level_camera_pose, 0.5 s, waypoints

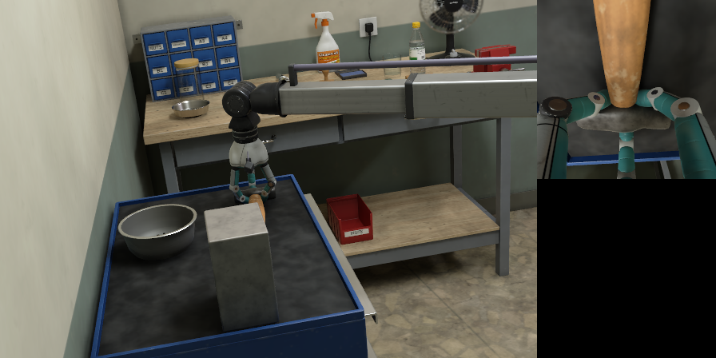R -109 638 1533, -1 100 6, -89 -3 45, 32, tips 0 -25 145, 18 7 145, -25 14 146. Camera 653, -4 36 93, 99 11 0
R473659633499600506411497545032t500500500i500500500m500500500

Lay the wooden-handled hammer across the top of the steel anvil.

R473654633499600506411497545017t500517492i473494485m528484484
